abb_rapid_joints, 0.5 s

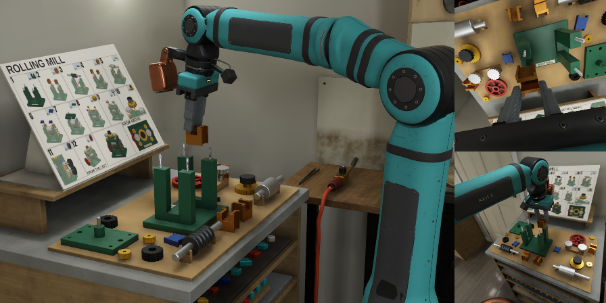R joints 28 -9 98 3 83 -21, 534 -237 222, 15 -2 -99, 12 99 0, 31. Camera -54 1172 576, 33 -91 -27, -94 -34 0
MoveAbsJ [27.9,-9.4,97.8,3.1,83.1,-21.3], vmax, fine, tool0;
g_MoveTo 30.8;

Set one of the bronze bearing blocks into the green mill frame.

MoveAbsJ [27.8,-9.7,100.8,3.2,80.3,-21.5], vmax, fine, tool0;
g_MoveTo 1.2;
